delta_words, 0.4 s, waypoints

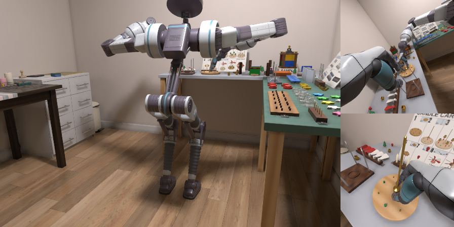R 368 188 2207, -42 91 1, 3 1 100, 16, tips 21 32 153, 23 84 155, 9 54 91. L 16 -56 2229, 37 93 -6, -92 38 12, 32, tips 21 -32 153, 30 -84 155, 6 -84 154. Base. Camera 1032, -1 26 97, 100 2 0

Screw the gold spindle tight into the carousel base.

R right 1 away 3 ccw 21t500500500i500499500m500501502 L right 1 close 1t500501500i500500500 B500500500
